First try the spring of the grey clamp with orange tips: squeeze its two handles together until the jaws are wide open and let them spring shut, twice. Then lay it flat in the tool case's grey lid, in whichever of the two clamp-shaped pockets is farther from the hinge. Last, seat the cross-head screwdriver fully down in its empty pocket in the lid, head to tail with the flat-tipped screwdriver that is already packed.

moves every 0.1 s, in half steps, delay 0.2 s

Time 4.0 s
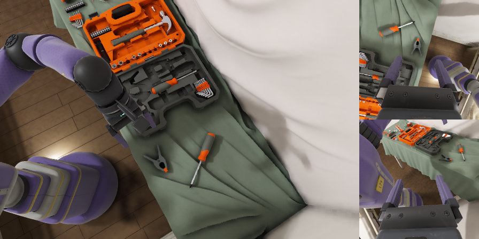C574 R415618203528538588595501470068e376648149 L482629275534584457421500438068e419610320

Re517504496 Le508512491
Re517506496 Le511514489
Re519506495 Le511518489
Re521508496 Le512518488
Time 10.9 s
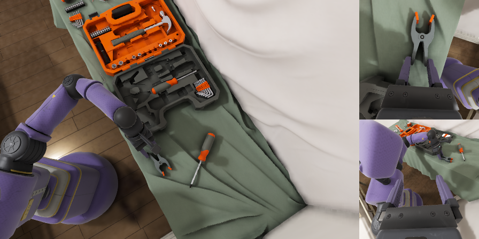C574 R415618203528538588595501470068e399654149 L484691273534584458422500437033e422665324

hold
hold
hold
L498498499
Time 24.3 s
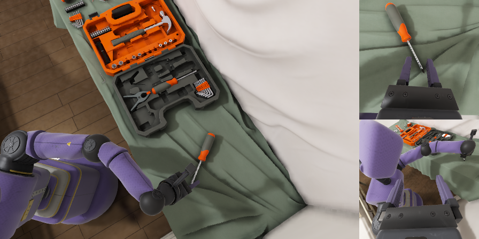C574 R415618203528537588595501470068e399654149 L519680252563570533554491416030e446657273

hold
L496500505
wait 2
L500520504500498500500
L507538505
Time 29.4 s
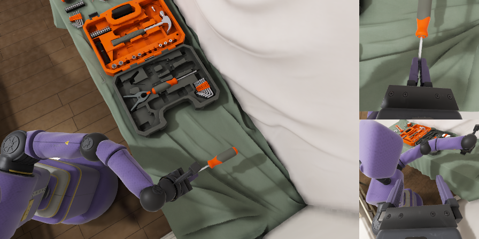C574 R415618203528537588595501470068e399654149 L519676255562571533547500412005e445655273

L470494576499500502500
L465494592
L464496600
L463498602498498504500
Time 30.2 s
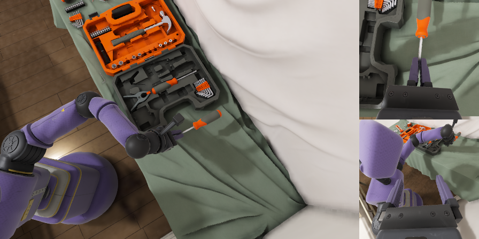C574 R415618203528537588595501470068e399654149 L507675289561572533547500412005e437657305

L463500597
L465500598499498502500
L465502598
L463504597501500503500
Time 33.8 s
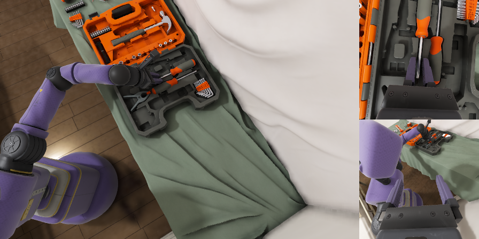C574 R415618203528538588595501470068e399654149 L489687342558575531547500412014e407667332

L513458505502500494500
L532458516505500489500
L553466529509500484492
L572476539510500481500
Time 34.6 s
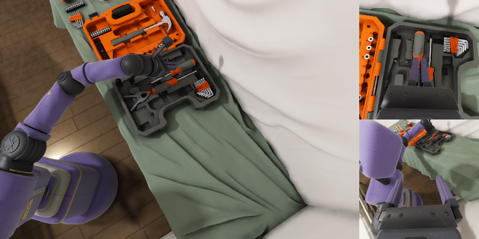C574 R415618203528538588595501469068e399654149 L505678351568564535547499412002e419663325

L512516507504498495500
L501516503
L497516501
L496514498
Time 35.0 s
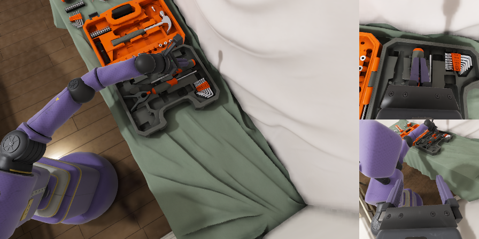C574 R415618203528538588595501470068e399654149 L514680355572558538547500412002e427663319

L497510497
hold
hold
hold
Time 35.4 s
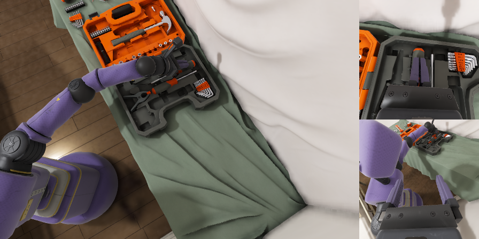C574 R415618203528538588595500470068e399654149 L514683355573557539547500412002e427664320

L493482497
L487458495499500502540
L477430488500500500540
L467414480500500500540
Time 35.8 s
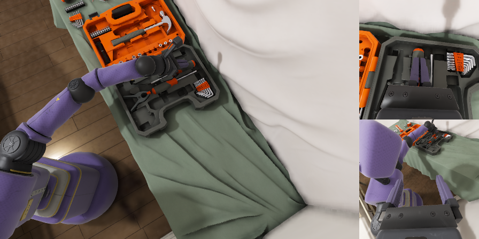C574 R416618203528538588595501470068e399654149 L514681355572557539547500412002e427664320

L455412472500500500540
L449418467500500500540
L449434467500500500535
L455454472
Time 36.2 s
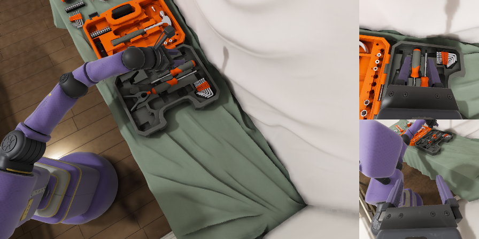C574 R415618203528538588595501470068e399654149 L506663351572557539547500412041e422660323

L475476483
L490492493
hold
hold
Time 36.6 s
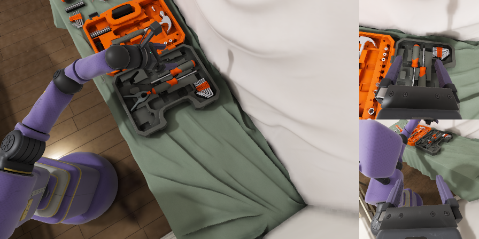C574 R415618203528538588595501470068e399654149 L499655346572557539547500412068e418659325

hold
hold
hold
hold
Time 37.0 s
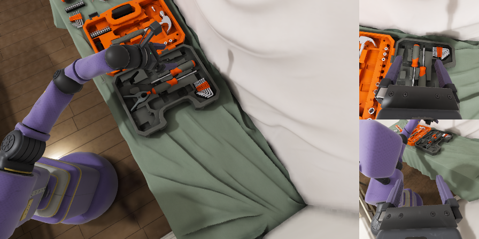C574 R415618203528538588595501470068e399654149 L499655346572557539547500412068e418659326

hold
hold
hold
hold
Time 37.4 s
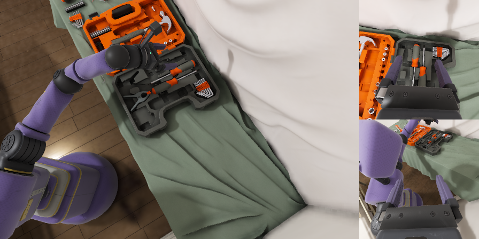C574 R415618203528538588595501470068e399654149 L499655346572557539547500412068e418659326

done
